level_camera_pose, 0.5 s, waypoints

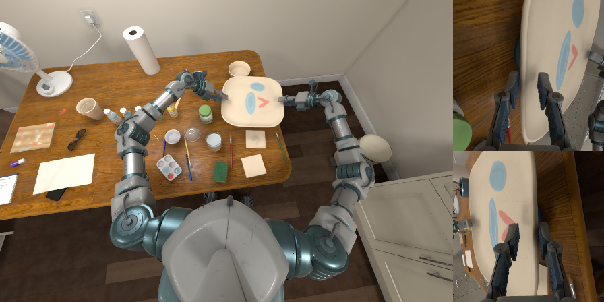R 292 652 527, -65 61 45, 67 74 -3, 26. L -18 655 547, 75 66 10, 66 -75 -4, 26. Base. Camera 779, 0 93 36, 100 0 0
R573663382435561545567574497026 L495664387575566510566425496026 B500500500

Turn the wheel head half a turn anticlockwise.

R578660379435561545567574497031 L490661386575566510566425496031
